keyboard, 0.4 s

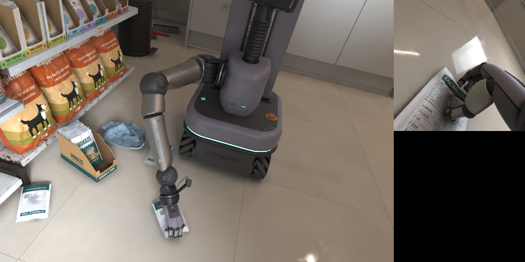R 55 831 537, 0 100 0, 40 0 -92, 15, tips 13 12 90, 16 43 92, 5 37 62, -8 34 55. Camera 829, 9 59 80, 99 -16 0

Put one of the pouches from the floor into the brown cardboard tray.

> x8 thumb 0 7 -1 index 1 -4 -3 middle 0 0 -3 ring 0 0 -2
